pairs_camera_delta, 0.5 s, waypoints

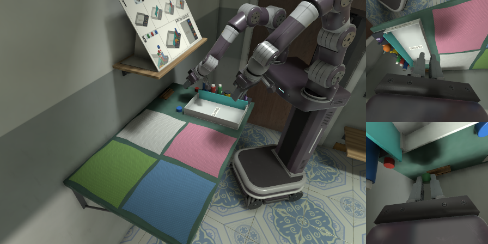R 22 -210 1225, -49 35 80, -62 50 -60, 21. L 224 -106 891, -21 52 83, -80 40 -45, 15. Base. Camera 704, -1 -77 -64

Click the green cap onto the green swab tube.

R: position x=+92 y=-2 z=-72 rotation rx=-0.9 ry=-3.6 rz=-4.7 grip=-8 | L: position x=+0 y=+0 z=+0 rotation rx=+0.0 ry=-0.1 rz=+0.0
